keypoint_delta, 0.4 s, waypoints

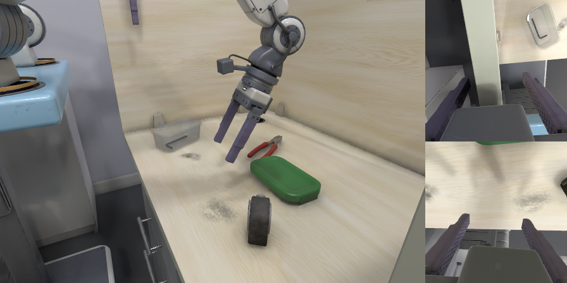R 21 235 496, -44 90 -7, 25 5 -97, 80. L -251 -23 889, 0 100 0, 43 0 -90, 80. Camera 340, -1 41 91, 100 2 0

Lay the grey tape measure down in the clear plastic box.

R600522331513489543438483528 L500500500
